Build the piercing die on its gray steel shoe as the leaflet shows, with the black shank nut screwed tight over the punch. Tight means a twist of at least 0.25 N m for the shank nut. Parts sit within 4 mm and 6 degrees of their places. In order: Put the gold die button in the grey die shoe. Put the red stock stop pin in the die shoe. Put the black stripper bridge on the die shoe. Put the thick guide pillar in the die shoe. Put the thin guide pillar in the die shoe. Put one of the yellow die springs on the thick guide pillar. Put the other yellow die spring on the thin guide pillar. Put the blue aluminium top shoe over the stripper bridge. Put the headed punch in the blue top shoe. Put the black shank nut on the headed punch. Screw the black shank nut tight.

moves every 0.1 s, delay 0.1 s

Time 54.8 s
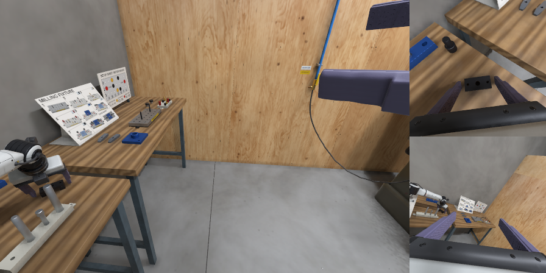C528 R536501299433507574565458563128e619560259 L349627378467587537575500566098e384558279 E505528

hold
L500500500500501500460
L500500500500501500460
L499500500500500500460
hold
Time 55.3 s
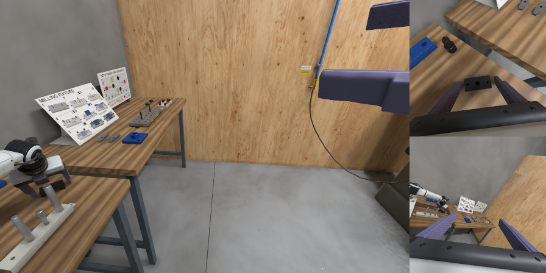C528 R536501299433507574565458563128e619560259 L348627378467587538576500565086e384558279 E505528

L500499500500500500460
L500499500500500500490
L501491500500500500490
L501477499500500500490
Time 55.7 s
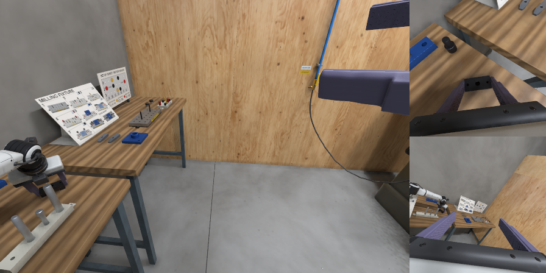C528 R536501299433507574565458563128e619560259 L349626378467587538576500565074e383557279 E505528

L502461497e490481494
L504450494
L505446492
L505445491
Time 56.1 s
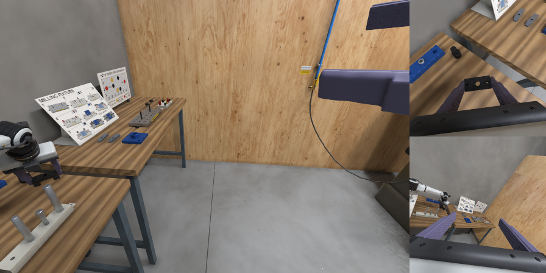C528 R536501299433507574565458563128e619560259 L350604375467587538576500565074e379549275 E505528

L506446491
L507446490
L506446489
L507446489
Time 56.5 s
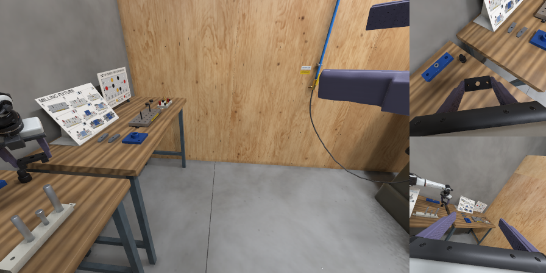C528 R536501299433507574565458563128e619560259 L352584371467587538576500565074e376542272 E505528

L507454490
L506468491
L504482494
L501492497
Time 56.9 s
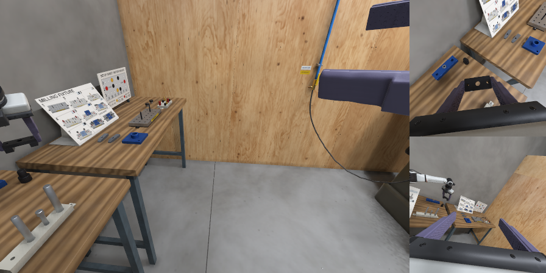C528 R536501299433507574565458563128e619560259 L355569367467587538576500565074e376537271 E505528

hold
hold
B499500501
B492500508
B481500523
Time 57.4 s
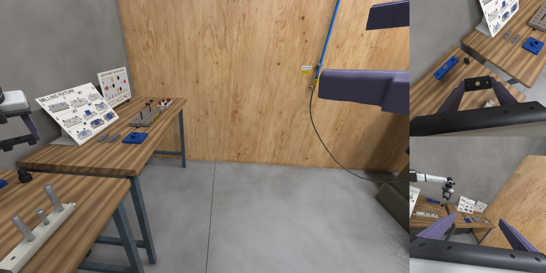C529 R536501299433507574565458564128e620560258 L355569367467587537576501565074e376537273 E505528

R499499497 L498498496 B468499539
B457498552
R499499497 B449497561
L500498498501500500500 B444497567
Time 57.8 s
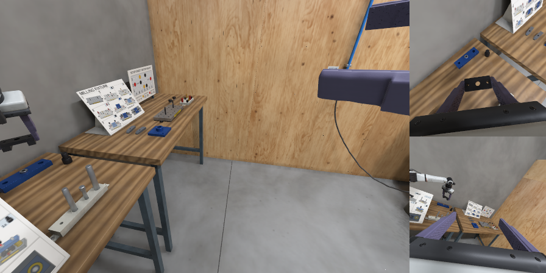C528 R536501299433507574565458564128e619560259 L354569366467587537576500565074e376537271 E505528

R500500499 B444496568
B447497565
B454497557
B463498545
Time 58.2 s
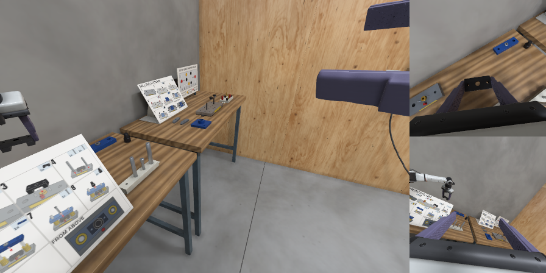C528 R535501299433507574565458563128e621560260 L354569366467586538576500565074e377537275 E505528

B474499531
R503501501 L503499502 B488500516
L503500503 B503500509
L503500504 B518500516
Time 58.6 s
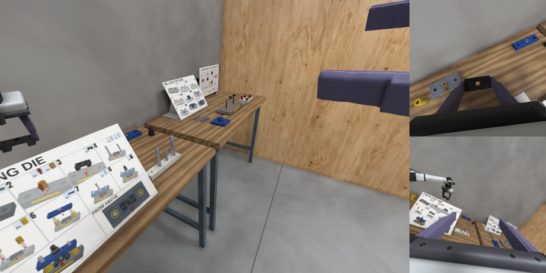C528 R536501299433507574565458563128e620560258 L355569367467586538576500565074e375537271 E505528

L500500502 B531501532
B543502548
R498500502 L497501499 B551503558
R499500502 B557503564
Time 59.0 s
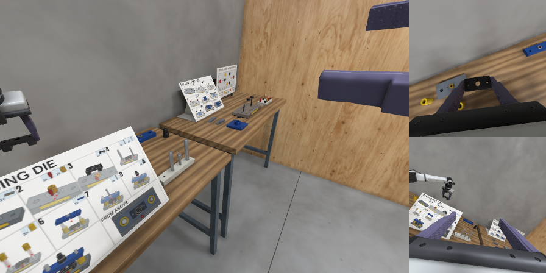C528 R536501299433507574565458563128e620560253 L354569366467586538576500566074e377537271 E505528

L500500500 B559504566
B557504564
B551503557
B541502547
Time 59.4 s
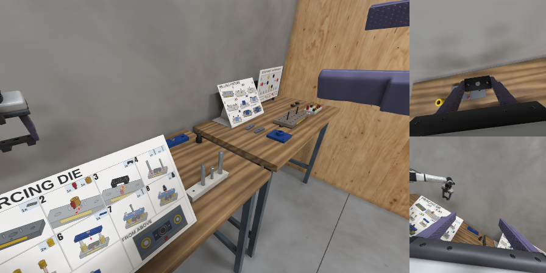C529 R535501299433507574565458564128e619560259 L354569366467587538576500566074e375537270 E505528

L502497499 B529501533
B516500518
L502497499
R502499497 L502497499
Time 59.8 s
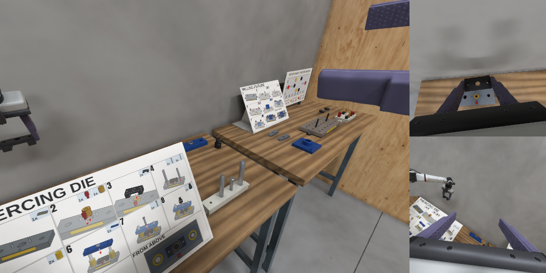C528 R536501299433507574565458564128e619560259 L355569367467587538576500565074e375537271 E505528

hold
hold
hold
hold
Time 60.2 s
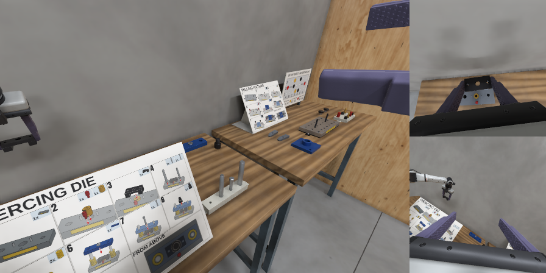C528 R536501299433507574565458563128e619560259 L355569367467587538576500566074e376537271 E505528

hold
E502500
E519500
E547500
E573500
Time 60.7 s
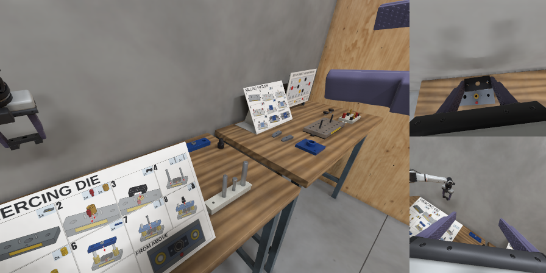C528 R544501295441507581572458556128e622560245 L372569382471587541582500557074e381537284 E512528

E582500
E568500
hold
hold
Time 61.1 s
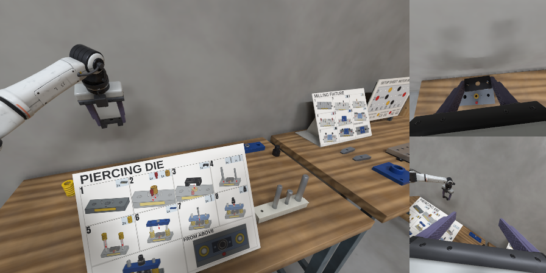C528 R561501280465507593584458535128e623560212 L418569410484587547595500533074e402537314 E527528

hold
hold
hold
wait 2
L499511495
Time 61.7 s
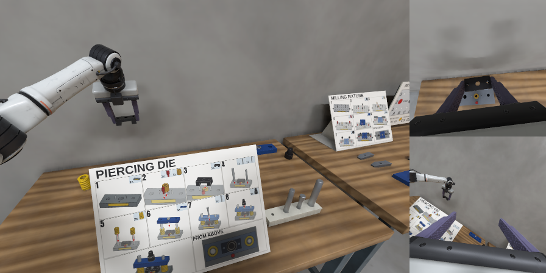C528 R561501279466507594584458534128e623560210 L420569411484587548595500531074e403537315 E528528

L498525491500501500500
L496536488500502500500
L495542486500502500500
L495546485500502500500
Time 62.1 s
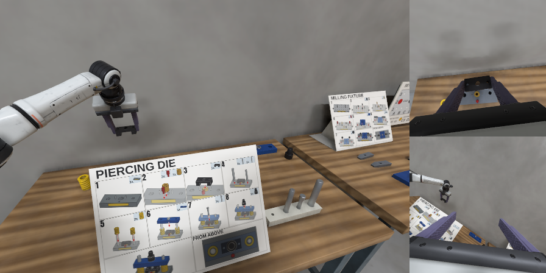C528 R561501279466507594584458534128e623560210 L419584407485586548596500529074e395543309 E528528

L496546486500503500500
L496545487
L497544488499502500500
L498536491
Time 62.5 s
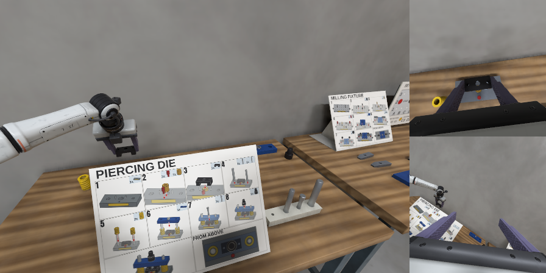C528 R561501279466507594584458534128e623560210 L417607400487587548597501526074e388547303 E528528

L499525495
L499512497
hold
hold
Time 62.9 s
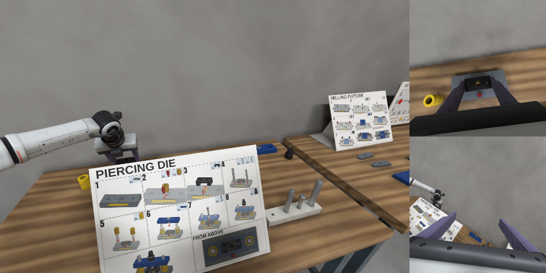C528 R561501279466507594584458534128e623560210 L417612399487587548597501526074e387548303 E528528

L500499500
hold
L500504500
L499508501
L499510501
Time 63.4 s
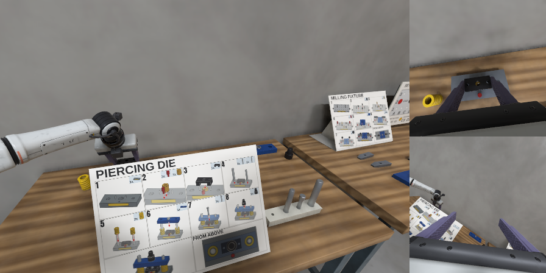C528 R561501279466507594584458534128e623560210 L416614400487587548597501526074e388549303 E528528

L500509500
L500508499
L500508500
L500508500
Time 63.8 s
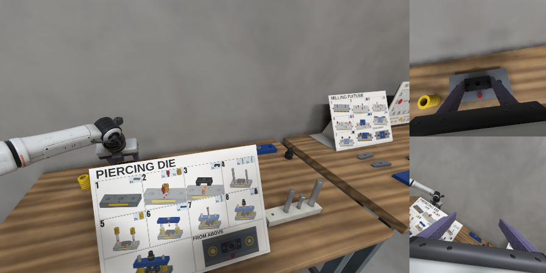C528 R561501279466507594584458534128e623560210 L416618400487587548597501526074e388550303 E528528

L500507500
hold
hold
L500500500
hold
L500501500500500500512
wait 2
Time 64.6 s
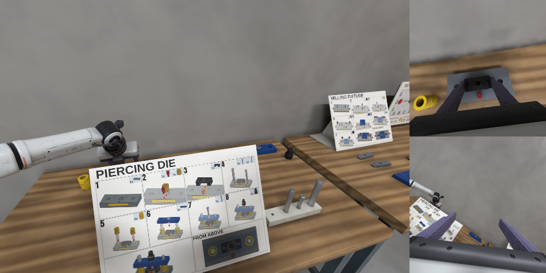C528 R561501279466507594584458534128e623560210 L416620400487587548597500526074e388550303 E528528

hold
hold
hold
L500499499
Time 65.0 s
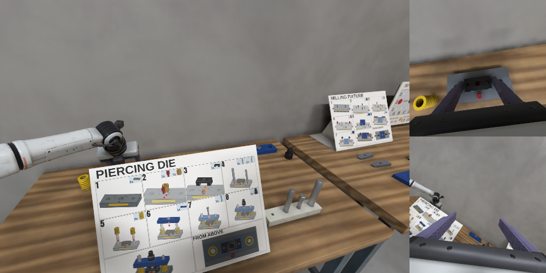C528 R561501279466507594584458534128e623560210 L417620400487587548597500526086e388550303 E528528

L500493500
L500486500
L500485500
L500484500
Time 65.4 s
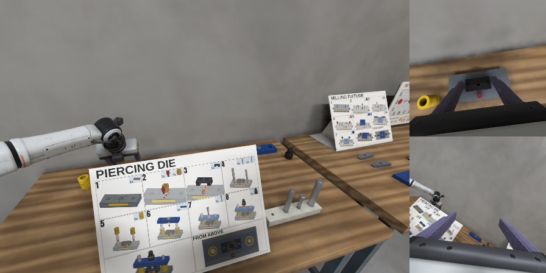C528 R561501279466507594584458534128e623560210 L416616400487587548597500526086e388549303 E528528

L501477501
L503468501
L506458501500501500500
L510451503500502500500e504488506
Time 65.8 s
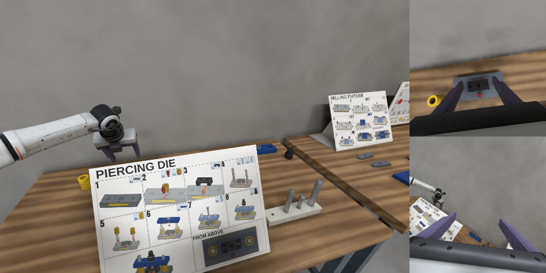C528 R561501279466507594584458534128e623560210 L418602400487587549597500525086e388547303 E528528

L516449504500503500500
L522451506500504500500
L529455507500505500500
L533458508500506500500
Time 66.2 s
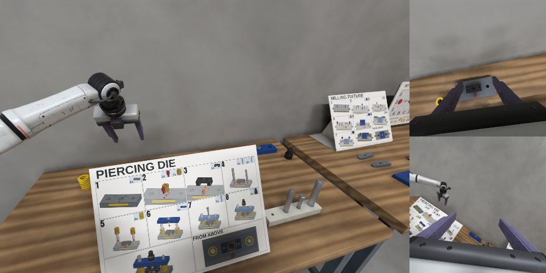C528 R561501279466507594584458534128e623560210 L429578403491587549598500518086e394542309 E528528

L537462507501507501500
L541466507501507500500
L545471507501508500500
L548474507501509500500
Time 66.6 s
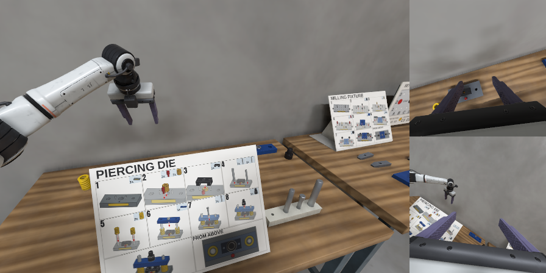C528 R561501279466507594584458533128e623560210 L445565406496586551600500508086e406537317 E528528

L550478506501509500500
L552481504501510500500
L553485502501510500500
L554487501501510500500
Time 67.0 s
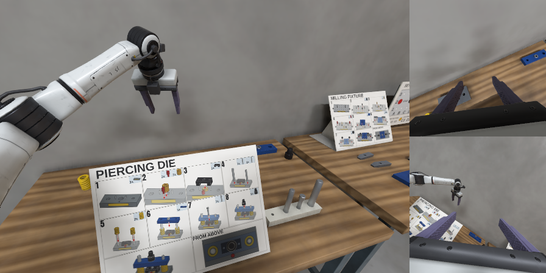C528 R561501279466507594584458533128e623560210 L467557407503586551600500493086e421533322 E528528

L554491499501511500500
L555493497501511500500
L555495495501511499500
L555498493501511499500
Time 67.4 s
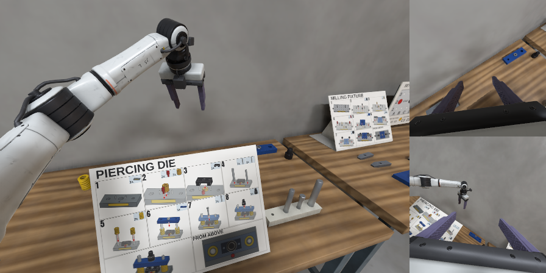C528 R561501279466507594584458533128e623560210 L495553406513585551597500475086e435529325 E528528

L554500491501511500500
L554502488501511500500
L554503486501511499500
L553505484501511499500
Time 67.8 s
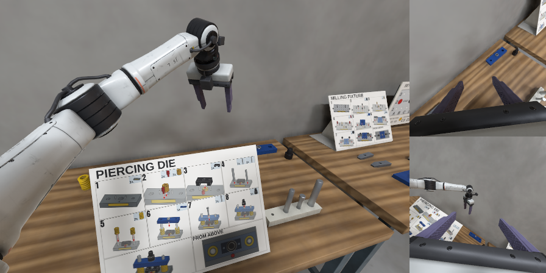C528 R561501279466507594584458533128e623560210 L515554401521585549592500461086e449528325 E528528

L552507483501511499500
L551509481500511500500
L550510479500510500500
L549511477501510499500
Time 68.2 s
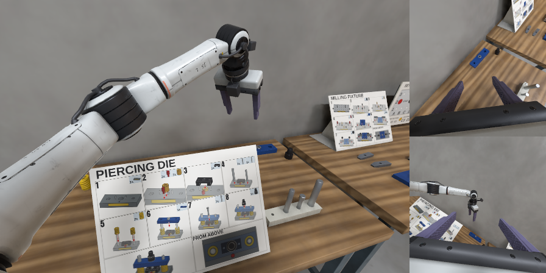C528 R561501279466507594584458533128e623560210 L538558393528585545584500447086e461529323 E528528

L548512476501511499500
L547514474501511499500
L546515473500510499500
L544516471500510499500
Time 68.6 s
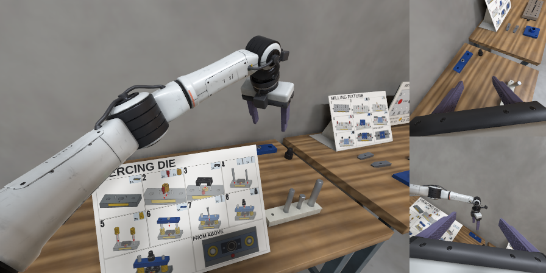C528 R561501279466507594584458534128e623560210 L559564382536584541575500434086e472532320 E528528

L543518470500510499500
L541520470501510499500
L540522470501509500500
L538525469500509500500
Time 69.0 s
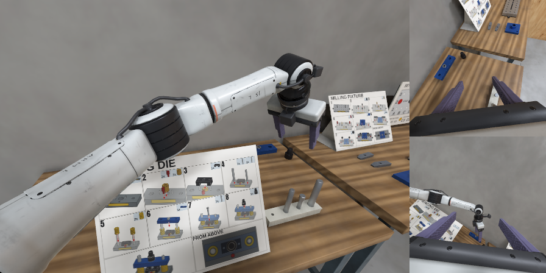C528 R561501279466507594584458534128e623560210 L579574367543583535563500422086e482536316 E528528

L535528470500508499500
L531531472500507499500
L522529479500506499500
L513525488
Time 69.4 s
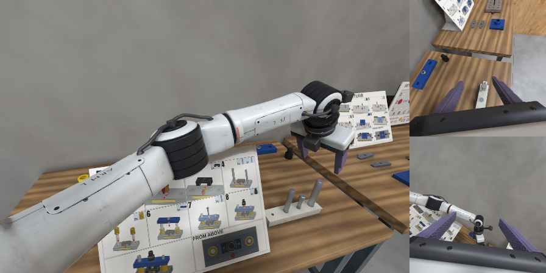C528 R561501279466507594584458534128e623560210 L591587356547583531555500417086e489542311 E528528

L505515496500501500500
hold
hold
hold
L500510499
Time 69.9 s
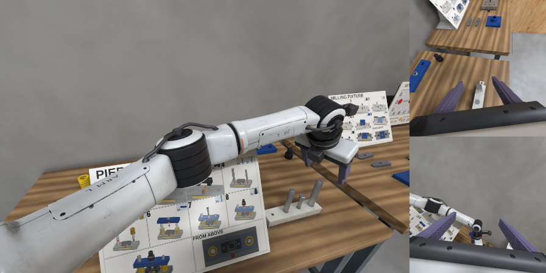C528 R561501279466507594584458534128e623560210 L592589356547583531555500416086e490544311 E528528

L500520499
L499525500
L499524500
L500521500
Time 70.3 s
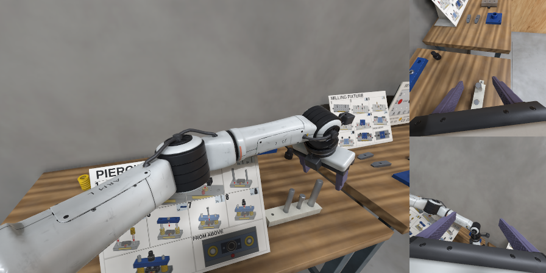C528 R561501279466507594584458534128e623560210 L591599355546583530555500416086e489549311 E528528

L500516500
L500508500
L500502500
hold
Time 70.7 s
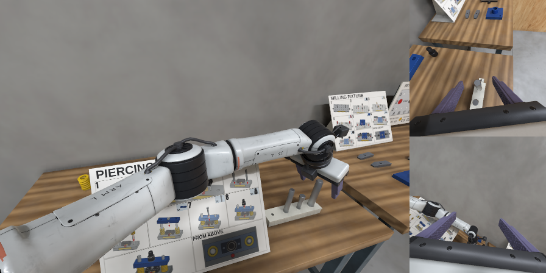C528 R561501279466507594584458534128e623560210 L591603355547583530555500417086e489551311 E528528

hold
L500500500500500500460
L500500500500500500460
L500500500500500500460
L500500500500500500460
L500500500500500500460
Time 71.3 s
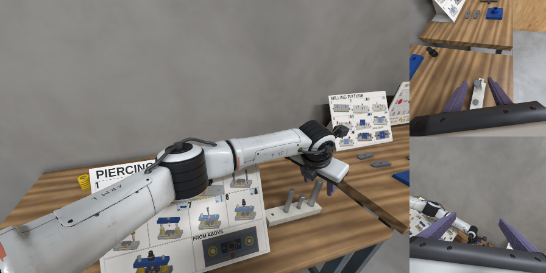C528 R561501279466507594584458534128e623560210 L591603355547583530555500416046e489551311 E528528

L500500500500500500460
L500500500500500500460
L500500500500500500460
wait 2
L500500500500500500475
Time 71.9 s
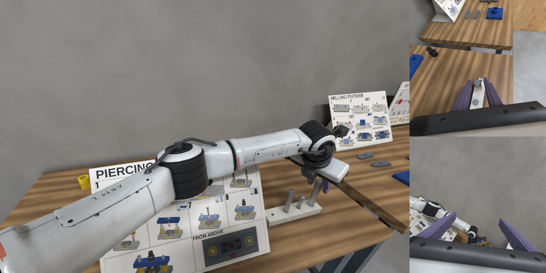C528 R561501279466507594584458534128e623560210 L591603355547583531555500416019e489551311 E528528

hold
L500494500
L500484500
L500475500
